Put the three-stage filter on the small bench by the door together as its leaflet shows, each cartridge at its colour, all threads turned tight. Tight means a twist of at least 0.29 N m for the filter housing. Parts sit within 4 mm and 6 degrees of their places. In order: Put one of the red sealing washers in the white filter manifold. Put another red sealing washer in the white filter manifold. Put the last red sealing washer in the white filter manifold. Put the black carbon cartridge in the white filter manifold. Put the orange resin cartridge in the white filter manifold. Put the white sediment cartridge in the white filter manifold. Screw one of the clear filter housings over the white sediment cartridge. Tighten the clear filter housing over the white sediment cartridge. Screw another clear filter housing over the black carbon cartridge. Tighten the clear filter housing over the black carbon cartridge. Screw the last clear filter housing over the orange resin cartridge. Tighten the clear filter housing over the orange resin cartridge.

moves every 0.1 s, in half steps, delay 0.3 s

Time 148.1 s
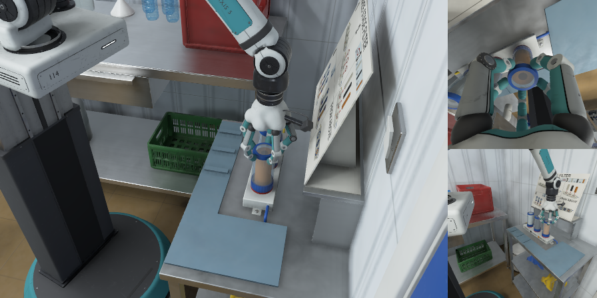C540 R526662440500600500400500499056t500465646i534490647m521530647r478530647l466489646e454529459

R497498500502440499500t500495500i505497500m504504499r497504500l495498500
R496498498499422498500t500495500r497504499
R497498500499406498500i503499500m502502499r499503499
R497498500500400500500m500501500r500501500
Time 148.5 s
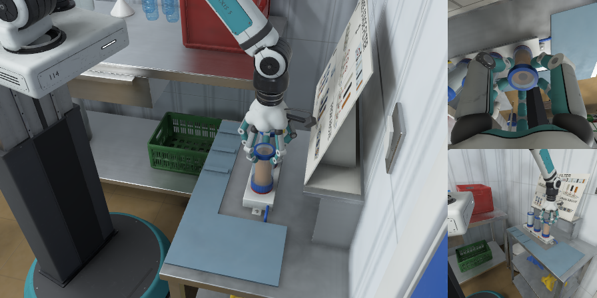C540 R526662440500600500405500470061t500462646i536488647m523532647r477531647l464489646e454529459

R497498500500400500500t500499500
R497498500500400500500
R497498500500400500500
R497498500500400500500
